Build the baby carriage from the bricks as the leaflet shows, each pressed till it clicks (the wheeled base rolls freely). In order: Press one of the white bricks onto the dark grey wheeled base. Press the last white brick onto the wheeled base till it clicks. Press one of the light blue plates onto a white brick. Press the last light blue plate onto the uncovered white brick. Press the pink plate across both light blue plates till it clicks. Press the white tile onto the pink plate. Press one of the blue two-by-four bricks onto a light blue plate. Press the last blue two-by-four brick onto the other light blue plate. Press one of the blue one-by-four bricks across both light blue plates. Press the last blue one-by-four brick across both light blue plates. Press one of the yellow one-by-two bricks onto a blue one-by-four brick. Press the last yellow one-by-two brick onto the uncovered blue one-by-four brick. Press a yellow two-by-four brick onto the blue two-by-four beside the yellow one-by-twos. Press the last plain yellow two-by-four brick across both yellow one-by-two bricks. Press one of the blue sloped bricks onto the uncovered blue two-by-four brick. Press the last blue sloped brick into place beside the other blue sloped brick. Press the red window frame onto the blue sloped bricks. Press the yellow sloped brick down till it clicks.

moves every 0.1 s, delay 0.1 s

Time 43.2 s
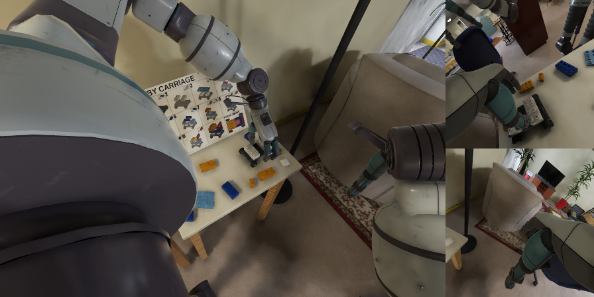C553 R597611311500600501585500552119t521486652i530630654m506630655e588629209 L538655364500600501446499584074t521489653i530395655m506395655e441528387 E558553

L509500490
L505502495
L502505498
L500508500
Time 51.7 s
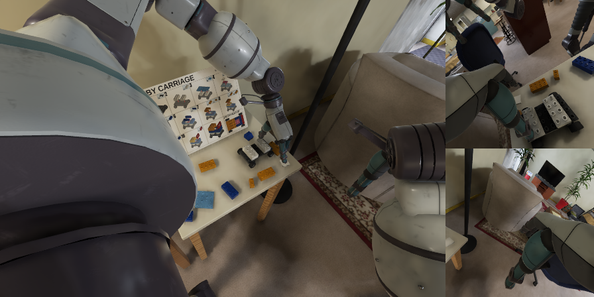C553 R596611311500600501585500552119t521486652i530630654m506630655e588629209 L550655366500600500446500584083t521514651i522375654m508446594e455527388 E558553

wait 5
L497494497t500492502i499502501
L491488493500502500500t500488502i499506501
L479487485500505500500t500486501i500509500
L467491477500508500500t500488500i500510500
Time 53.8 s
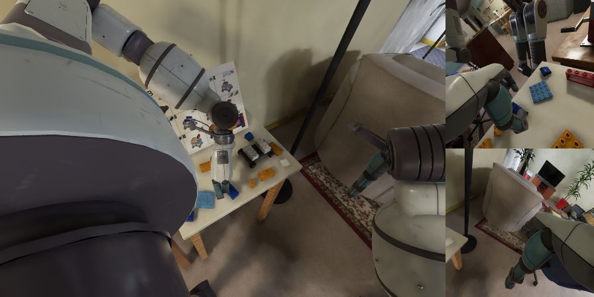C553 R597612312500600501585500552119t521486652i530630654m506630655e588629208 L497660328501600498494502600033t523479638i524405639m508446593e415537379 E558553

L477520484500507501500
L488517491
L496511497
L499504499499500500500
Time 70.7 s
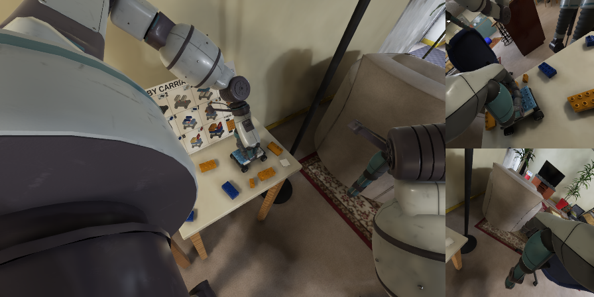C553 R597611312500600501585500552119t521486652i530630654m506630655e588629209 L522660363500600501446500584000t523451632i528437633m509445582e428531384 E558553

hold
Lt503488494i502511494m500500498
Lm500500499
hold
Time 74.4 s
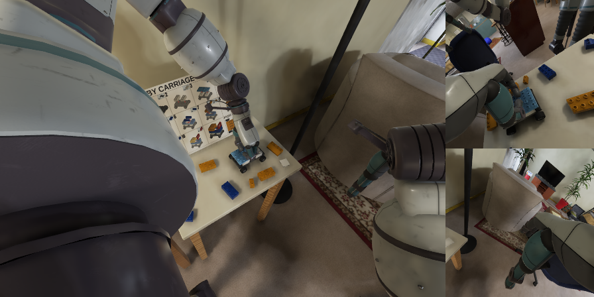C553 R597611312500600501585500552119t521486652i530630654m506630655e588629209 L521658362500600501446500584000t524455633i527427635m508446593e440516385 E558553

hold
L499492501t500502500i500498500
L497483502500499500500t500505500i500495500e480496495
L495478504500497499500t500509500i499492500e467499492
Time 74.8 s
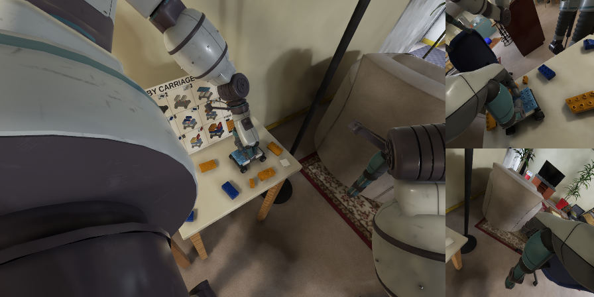C553 R597612311500600501585500552119t521486652i530630654m506630655e588629208 L521657362500600500446500584000t524456633i527427635m508446593e440515385 E558553

L491480505500495499500t500511501i499490500e464504491
L491480507500494499500t500511501i498489500e467499490
L492480508501494499500t500510500i498489500
L490483507501493500500t500510503i498489503
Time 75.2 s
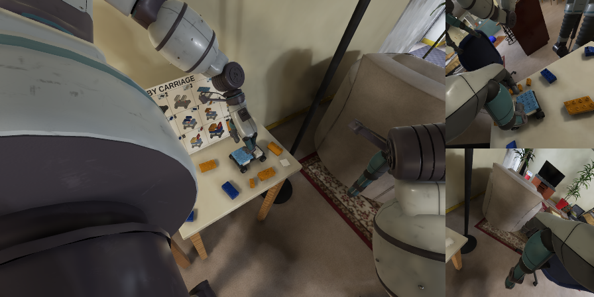C553 R597611312500600501585499552119t521486652i530630654m506630655e589629209 L519648365502600501441500581016t524467634i526416635m508446593e426515381 E558553

L491481509501493499500t499509505i498492505
L489481509501493499500i499496504
L488482509501493499500
L487480510501492499500t499501500
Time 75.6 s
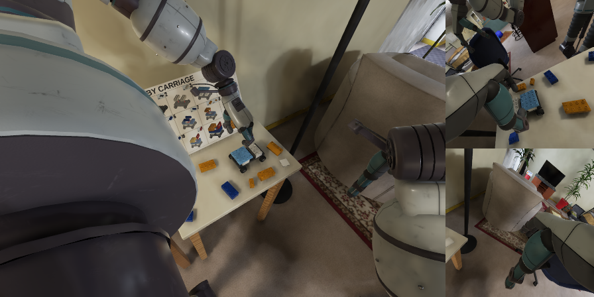C553 R596611311500600501585500552119t521486652i530630654m506630655e588629209 L514640368503600503433500574033t523478638i523404640m508446593e418508377 E558553

L484478513501490499500e485470484
L482474515501489498500t501500500e484468481
L479471518502488498500t501500500
L474468521502485498500
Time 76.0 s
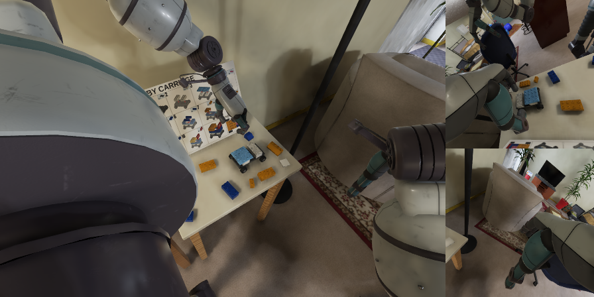C553 R597611311500600501585500552119t521486652i530630654m506630655e588629209 L508630374505600505423501564034t523479638i523404640m508446593e412496370 E558553

L470464524503483498500
L468464526503483498500
L468466526503483498500e469478464
L468468527503483498500e465487463
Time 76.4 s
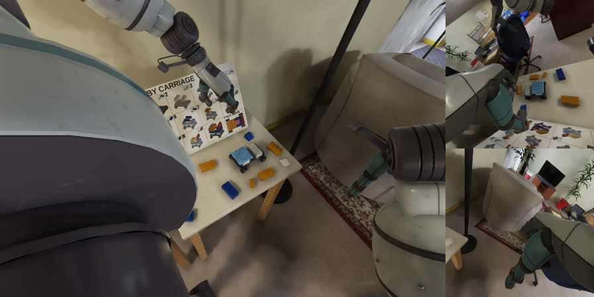C553 R597611312500600501585500552119t521486652i530630654m506630655e588629209 L496616384506599510411501545034t524479638i523404640m508446593e400483357 E558553

L467469528504483499500e463494463
L465471529504483499500e464499464
L464473530504483499500e467502466
L464476531503483500500e471505469
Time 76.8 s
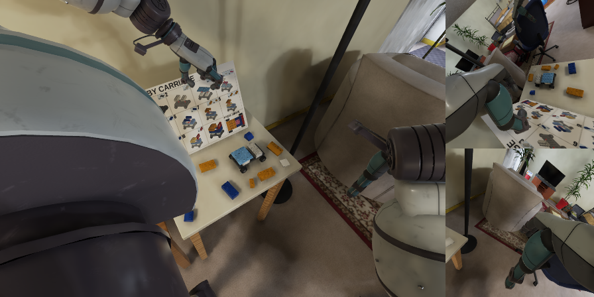C553 R597611312500600501585500552119t521486652i530630654m506630655e588629209 L482603396506598517402502521034t524479638i523404640m508446593e385480341 E558553

L463480533504483500500e474508472
L462484534504483500500e476511476
L461490534503486500500e477518482
L460497535502492500500
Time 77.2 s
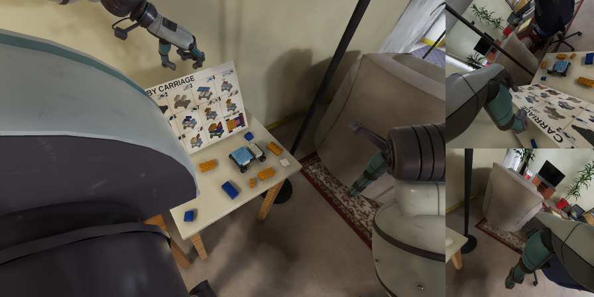C553 R597611311500600501585500552119t521486652i530630654m506630655e588629209 L466594409502597522400503497034t524479638i523404640m508446593e373484329 E558553

L460506535
L462516534
L466525531
L470534528e493537511
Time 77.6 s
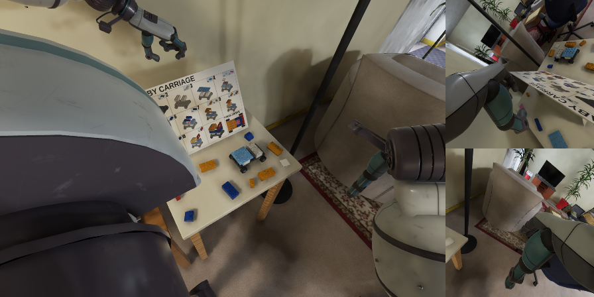C553 R597612312500600501585500552119t521486652i530630654m506630655e588629209 L450596424501597524401503490034t524479638i523404640m508446593e366496328 E558553

L474541523501499501500e496536512
L479546519
L483549515
L487551512
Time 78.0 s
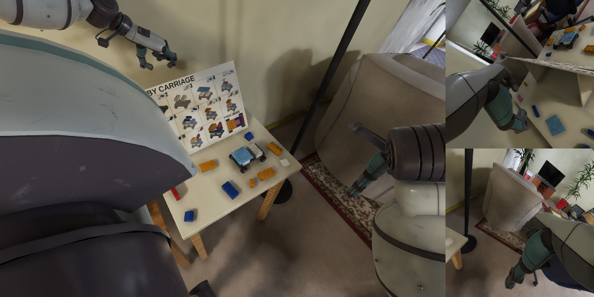C553 R597612311500600501585500552119t521486652i530630654m506630655e588629208 L438612434501597524401503489034t524479638i523404640m508446593e365511333 E558553

L490553509
L492553507e508526517
L494553506
L495553505
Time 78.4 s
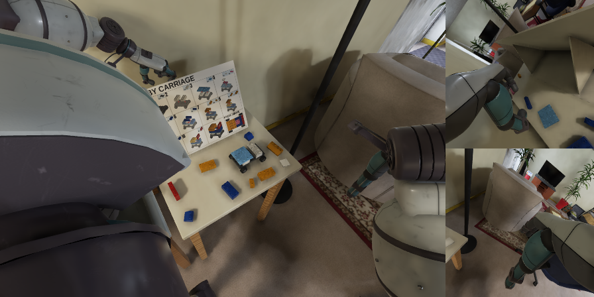C553 R597611311500600501585500552119t521486652i530630654m506630655e588629209 L434634438500597524401503489034t524479638i523404640m508446593e367523339 E558553

L497552504
L498550502
L499544500
L499535500
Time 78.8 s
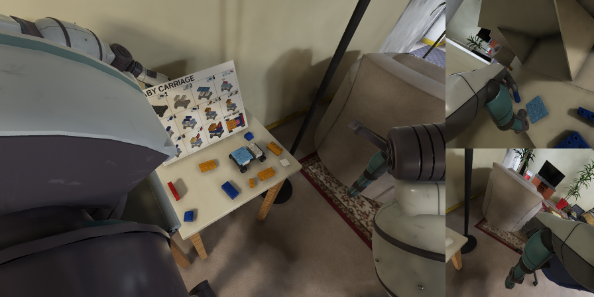C553 R597611311500600501585500552119t521486652i530630654m506630655e588629209 L432656440500597524401503489034t524479638i523404640m508446593e370536345 E558553

L500523500e503517502
L500510500e500510499
hold
hold
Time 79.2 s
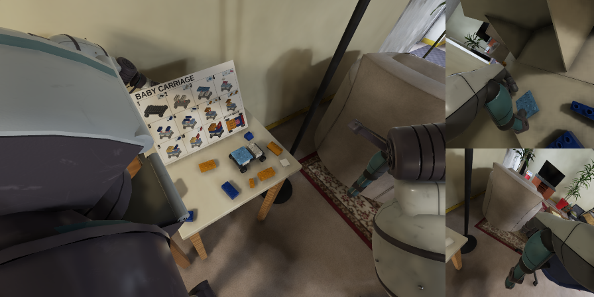C553 R596611311500600501585500552119t521486652i530630654m506630655e588629209 L431666440500597524401503489034t524479638i523404640m508446593e372543347 E558553

hold
hold
L497503503
L495505504e501508501
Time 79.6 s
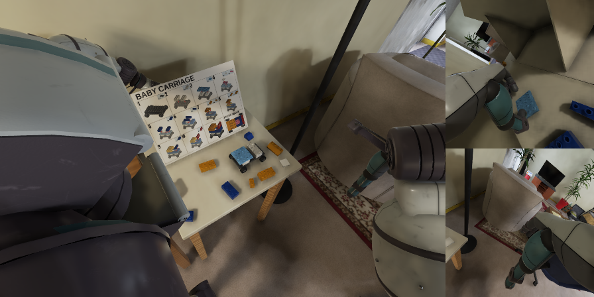C553 R597611311500600501585500552119t521486652i530630654m506630655e588629209 L431666440500597525401503489034t524479638i523404640m508446593e372543347 E558553

L496510503e500515499
L498513502e499518497
L500513500e499516497
L501508500e500512497
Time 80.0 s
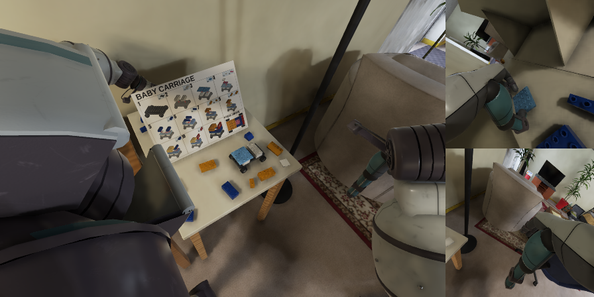C553 R597612311500600501585500552119t521486652i530630654m506630655e588629209 L430671441500597524401503489034t524479638i523404640m508446593e372549347 E558553

L500505500e500505498
L500501500e500502500
hold
hold
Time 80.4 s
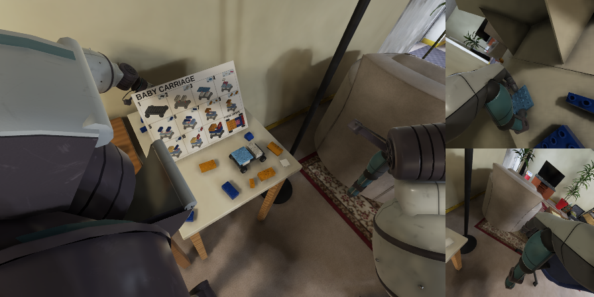C553 R597611312500600501585500552119t521486652i530630654m506630655e588629209 L430673441500597524401503489034t524479638i523404640m508446593e372552346 E558553

Lt500498500i500502500
Lt500495499i501505499m500500498
Lm501500496
hold
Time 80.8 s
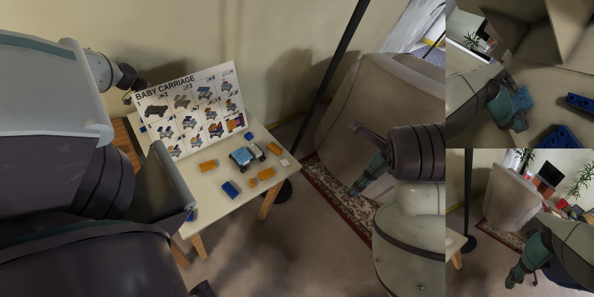C553 R597611311500600501585500552119t521486652i530630654m506630655e588629209 L430672441500597524401503489032t523478638i523405640m508446592e372552346 E558553

Lm500500496
Lm500500497
Lm500500497
L500499500
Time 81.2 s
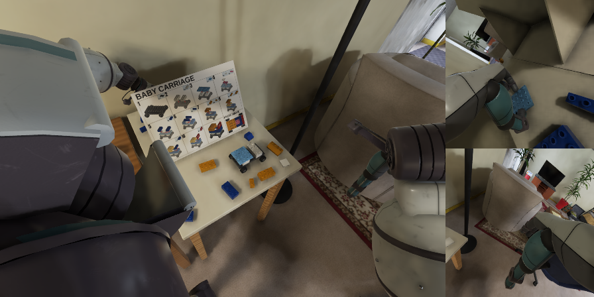C553 R597611311500600501585500552119t521486652i530630654m506630655e588629209 L430672441500597524401503489032t523478638i524405640m509446587e372552346 E558553

L499491499e495499495
L498481497e491496490
L496469494i500503499m500500499e486489485
L494460491t500498499i500502499m500500498
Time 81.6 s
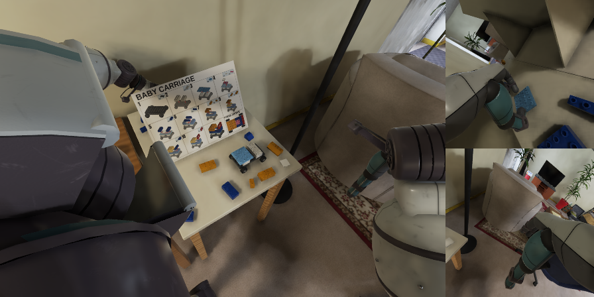C553 R597612312500600501585500552119t521486652i530630654m506630655e589629208 L430668440500597524401503489027t524475637i524409639m509446586e370551344 E558553

L493453489t500503498i500497498m500500507
L494450489499500500500t501500496i501500496
L497448489t501499497i501501497
L499447488t500497498i500503498
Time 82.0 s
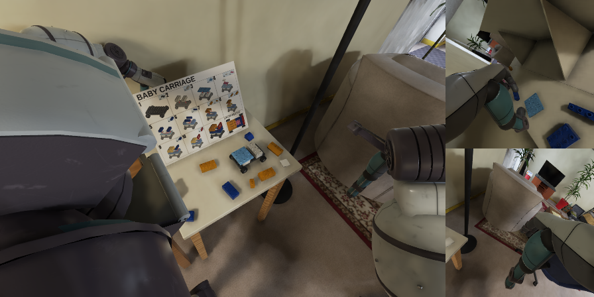C553 R597612312500600501585500552119t521486652i530630654m506630655e588629208 L428648436500597524401502489027t524475634i525409636m509446592e363542336 E558553

L502448488t500497500i500504500
L503454489t500495500i500505500
L503474494i500505500
Li501505500
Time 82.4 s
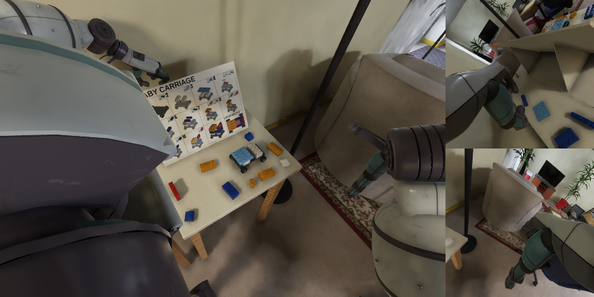C553 R597612312500600501585500552119t521486652i530630654m506630655e588629209 L428628431499597524401502489020t524470633i525414635m509446593e358531328 E558553

Lt500498500i501505500
Lt500498500i501505500
L500500500t500497500i500505500
Lt500497500i500505500
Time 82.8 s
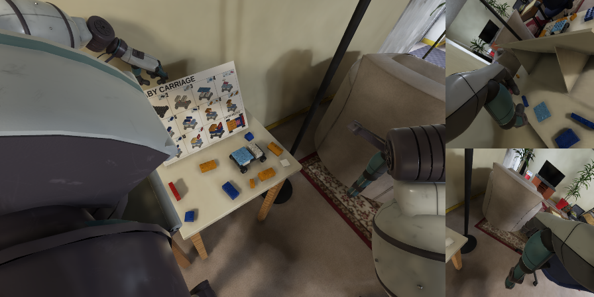C553 R597612312500600501585500552119t521486652i530630654m506630655e588629208 L428628431500597524401502489014t524467633i526420635m509446593e358530327 E558553

Lt500497500i500505500
Lt500497500i501505500
Lt500496500i501505500
Lt500496500i501505500
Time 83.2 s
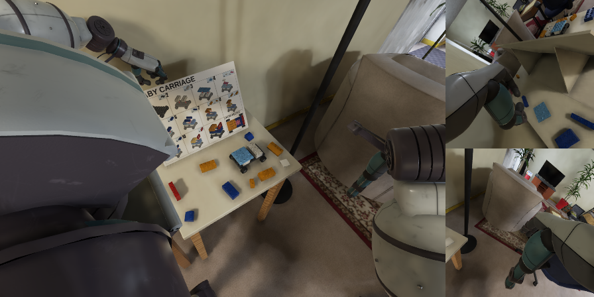C553 R597612312500600501585500552119t521486652i530630654m506630655e588629208 L428628431500597524401503489007t524463633i527426635m509446593e358530327 E558553

Lt500496500i500505500
Lt500496500i500505500
Lt500496500i501505500
Lt500495500
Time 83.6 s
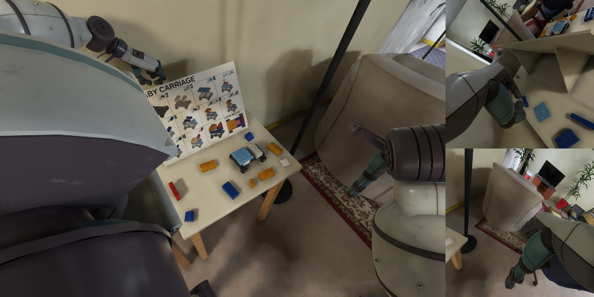C553 R597612312500600501585500552119t521486652i530630654m506630655e588629208 L428628431500597524401503489000t524459634i527432635m509446593e358530327 E558553

Lt500495500i500502500
L500502501t500501500i499491500
L501505502t500506500i498488500
L502514505t500510500i498486500
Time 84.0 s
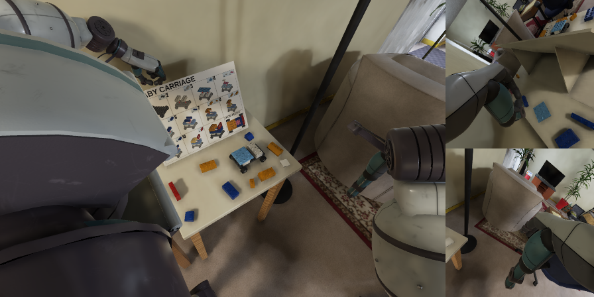C553 R597612312500600501585500552119t521486652i530630654m506630655e588629208 L429628431500597524401503489000t524456634i527430635m509446593e358530327 E558553

L502525508t500511501i498488500
L503535511t500511501i499489500
L504542512t500510501i499489500
L504545512t499510502i498489503
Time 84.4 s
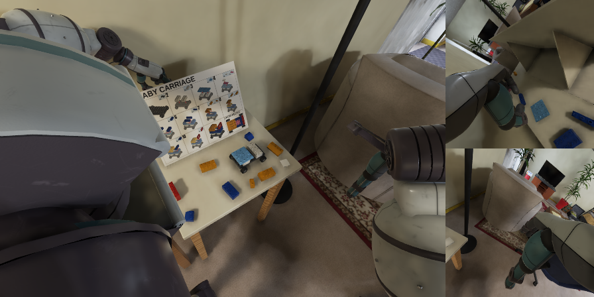C553 R597612312500600501585500552119t521486652i530630654m506630655e588629208 L430640435500597524401503489018t524469635i525414635m509446593e361535332 E558553

L503546511501501501500t499509504i498492505
L503543510i499496504
L503539509
L502532506500500500500t499501500
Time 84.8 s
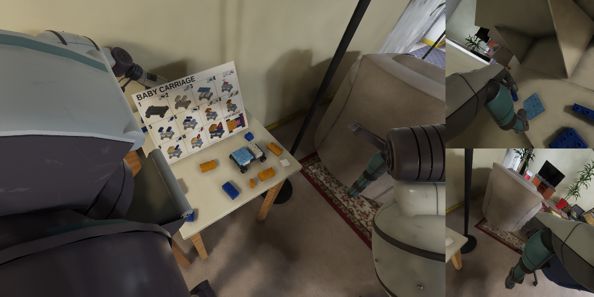C553 R597612312500600501585500552119t521486652i530630654m506630655e588629208 L431658439500597524401502490033t523479638i523405640m509446593e367545340 E558553

L501524504
L500514501t500499500
L500505500t501500500
hold
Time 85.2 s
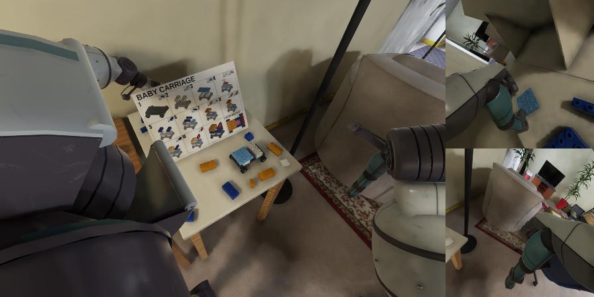C553 R597612312500600501585500552119t521486652i530630654m506630655e588629208 L431667441500597524401502490033t523479638i524405640m509446593e370552344 E558553

hold
hold
L500505500
L500510500
L501512500
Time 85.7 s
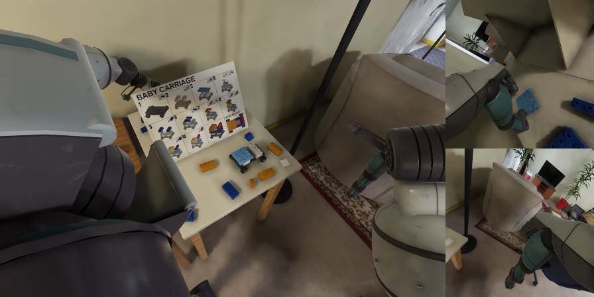C553 R597612312500600501585500552119t521486652i530630654m506630655e588629208 L431668441500597524401502490033t523479638i524405640m509446593e370552344 E558553

L501511500e504504504
L500509500e503503503
L500506500e502503502
Le501503501
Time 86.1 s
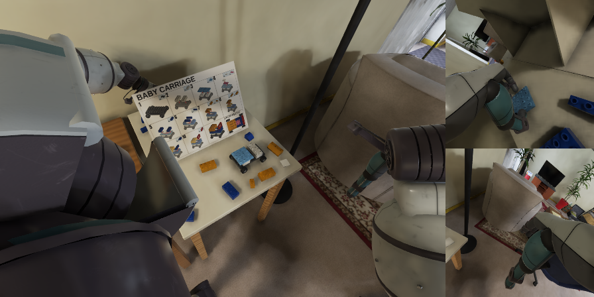C553 R597612312500600501585500552119t521486652i530630654m506630655e588629208 L431673441500597524401502490033t523479638i524405640m509446593e372554345 E558553

L500500500
hold
hold
hold
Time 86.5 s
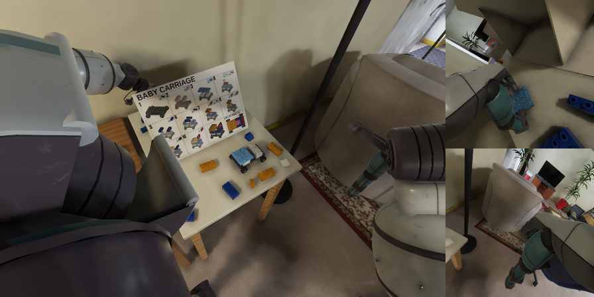C553 R597612312500600501585500552119t521486652i530630654m506630655e589629208 L431673441500597524401502490034t523479638i524405640m509446593e372555345 E558553

Lt501498497
Lt501495495
hold
Lt499499501i500503499
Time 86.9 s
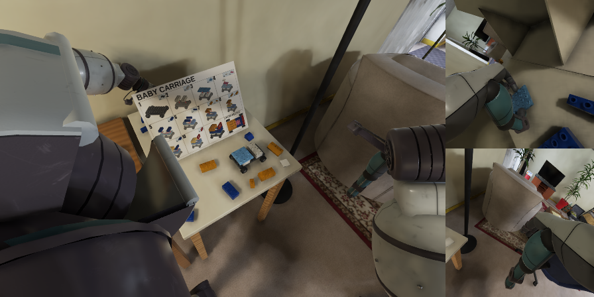C553 R597612312500600501585500552119t521486652i530630654m506630655e588629208 L431673441500597524401502490032t524477635i523403640m509446593e372555345 E558553

Lt499498502i501508498m500500498
Lt499497502i501509498m500501496
Lt501494500
Lt501492499m500500496
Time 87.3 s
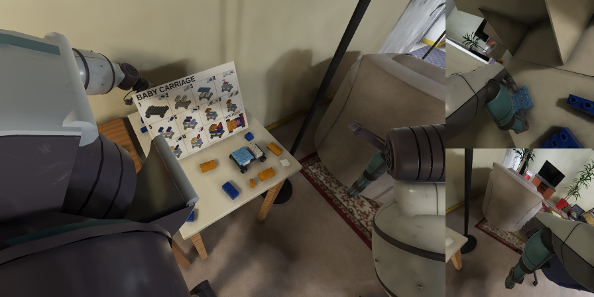C553 R597612312500600501585500552119t521486652i530630654m506630655e588629208 L431673441500597524401502490032t523479637i524406640m509446590e372555345 E558553

Lt501491498i501507499m500500496
Lm500500496
Lm500500496
L500499500
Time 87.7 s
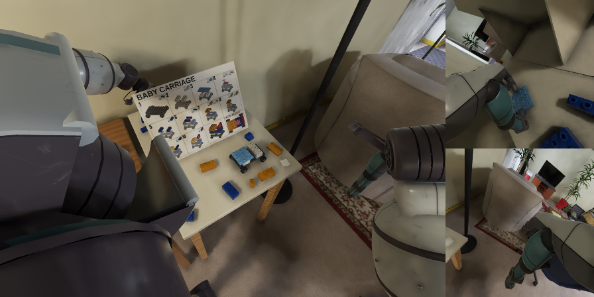C553 R597612312500600501585500552119t521486652i530630654m506630655e588629208 L431673441500597524401502490032t524478637i523405640m509446585e372555345 E558553

L499492499i501508498m500500496
L498481497
L496469494m500499497
L494460491t500499499
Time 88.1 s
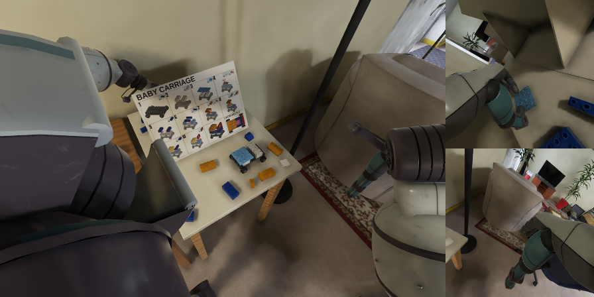C553 R597612312500600501585500552119t521486652i530630654m506630655e588629208 L431668440500597524401502490021t524471636i525413638m509446581e370553343 E558553

L493453489t500507499i500494498m500500513e484471483
L495450489t500504498i500497497
L497456490t500499498i501502497
L499476495t500498499i500502499
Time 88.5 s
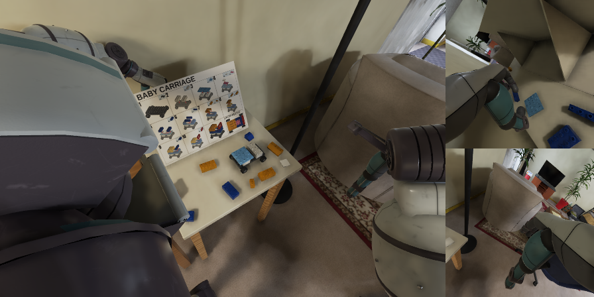C553 R597612312500600501585500552119t521486652i530630654m506630655e588629208 L429648436500597524401502490026t524474634i525410636m509446592e364541336 E558553

L500494499t500495500i500505500
Lt500496500i500505500
L500501501
Lt500498500i501505500
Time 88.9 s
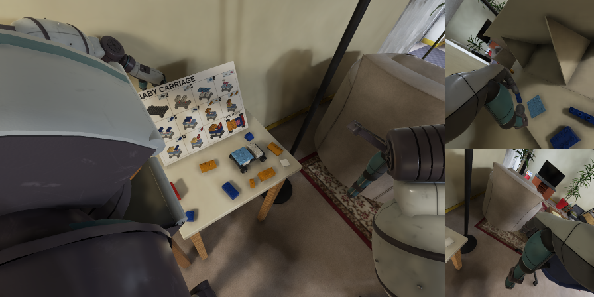C553 R597612312500600501585500552119t521486652i530630654m506630655e588629208 L428645435500597524401502490017t524469633i525416635m509446593e362538334 E558553

Lt500498500i501505500
Lt500498500i501505500
Lt500497500i500505500
Lt500497500i500505501
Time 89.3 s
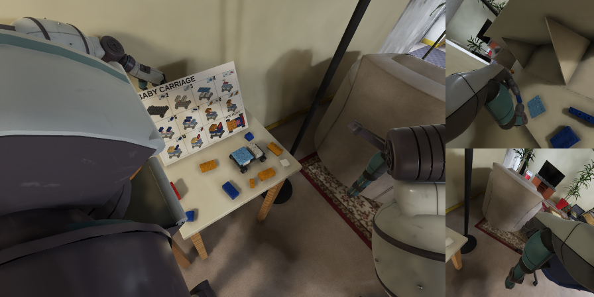C553 R597612312500600501585500552119t521486652i530630654m506630655e588629208 L428644435500597524401502490012t524466633i526422635m509446593e362538334 E558553

Lt500496500i500505501
Lt500496500i501505500
Lt500496500i501506500
Lt500496500i501506500
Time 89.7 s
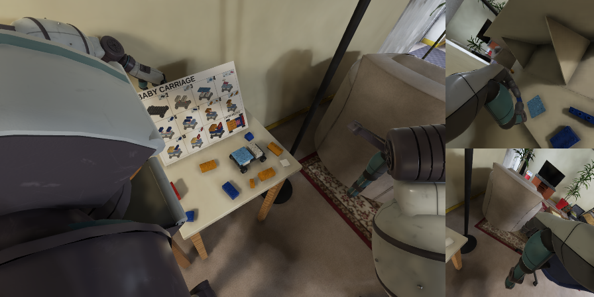C553 R597612312500600501585500552119t521486652i530630654m506630655e588629208 L428645435500597524401502490004t524462634i527428636m509446593e362538334 E558553

Lt500496500i501505500
Lt500496500i500504500
Lt500495500
L500501501t500500499i499492499
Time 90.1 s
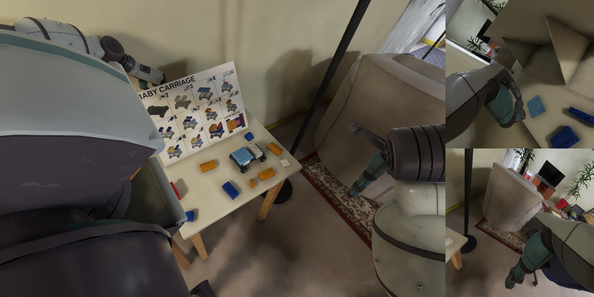C553 R597612312500600501585500552119t521486652i530630654m506630655e588629208 L428645435500597524401502490000t524457634i528434636m509446593e362538334 E558553

L501505502t500505499i499488499
L504515505500501500500t500509500i498486500
L506528508500502500500t500511500i498488500
L508538511500502500500t500510500i499489500
